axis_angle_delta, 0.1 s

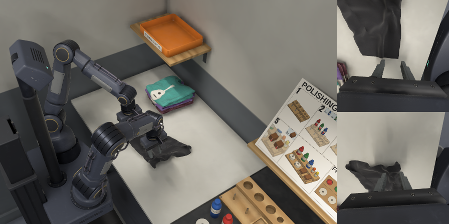R 383 -176 91, 6 0 -100, -100 -1 -6, 36. L 367 9 90, 5 0 -100, -100 0 -5, 44. Base. Camera -160 -1043 1404, 40 57 -72, 83 -55 3

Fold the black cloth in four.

right position: -0.3 -0.1 -0.8; rotation: 0.34 0.94 0.05 0.2
left position: -0.1 0.0 -1.0; gripper: 4.1
base: 0.0 0.0 0.0
